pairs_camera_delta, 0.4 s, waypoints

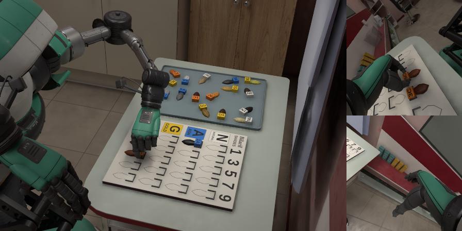R -213 145 813, -2 79 62, 97 18 -19, 96, tips 15 -12 123, 21 106 124, 4 106 125, -13 107 122, -28 104 102. L -98 106 1353, -4 81 58, 23 -56 80, 8, tips 15 -31 124, 15 -64 124, 7 -45 63, -10 -42 56, -22 -42 51. Base. Camera 950, 2 -79 -62

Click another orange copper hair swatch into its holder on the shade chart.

R: position x=+1 y=+1 z=+0 | L: position x=+0 y=+0 z=+1 rotation rx=+0.3 ry=-0.1 rz=+0.3 grip=-8 thumb thumb_x=+2 thumb_y=-21 thumb_z=-8 index index_x=+3 index_y=+20 index_z=-7 ring ring_x=+0 ring_y=+0 ring_z=+0 little little_x=+0 little_y=+0 little_z=+0 | base forward=+0 left=+0 turn_left=+0.0
